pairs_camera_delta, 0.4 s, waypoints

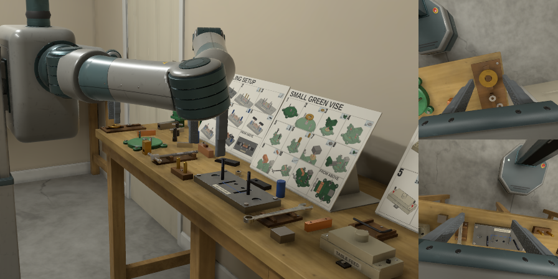R -8 13 1296, -2 97 26, -50 -23 84, 128. L -411 -91 2184, -3 97 26, -45 -24 86, 78. Base. Camera 535, 2 -97 -26

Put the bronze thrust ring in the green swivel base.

R: position x=+0 y=+0 z=+0 rotation rx=+0.1 ry=+0.0 rz=+0.0 | L: position x=-1 y=+22 z=+5 grip=-9 | base forward=+0 left=+0 turn_left=+0.0
